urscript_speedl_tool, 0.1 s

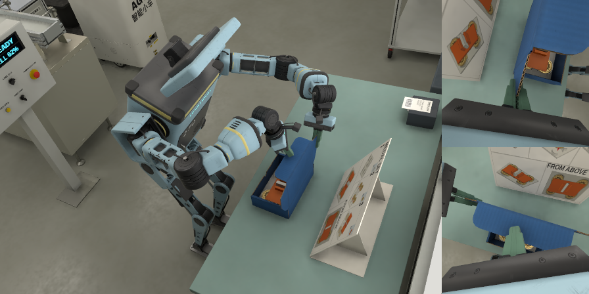R 63 1181 1024, 36 93 0, -3 1 -100, 0. L 175 1271 1134, -20 90 -39, -88 1 48, 2. Base. Camera 1423, -12 73 67, 99 16 0

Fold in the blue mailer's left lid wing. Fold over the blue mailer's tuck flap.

speedl(in_tool([-0.027, 0.175, -0.128, 0.42, 0.15, -0.82]), a=5) # right
rq_move(220) # right
speedl(in_tool([0.000, 0.000, 0.000, 0.00, 0.00, 0.00]), a=5) # left
rq_move(254) # left
set_base([0.000, 0.000, 0.00])
